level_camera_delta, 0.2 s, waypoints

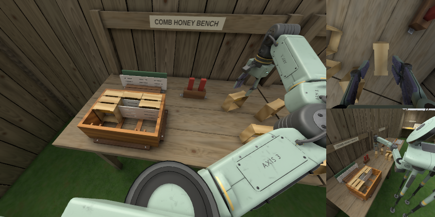R 426 367 461, 0 100 0, -33 0 95, 59. Base. Head 8 49. Camera 519, 0 75 66, 100 0 0

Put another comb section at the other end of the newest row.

R500505500500502499500 B500500500 E498500
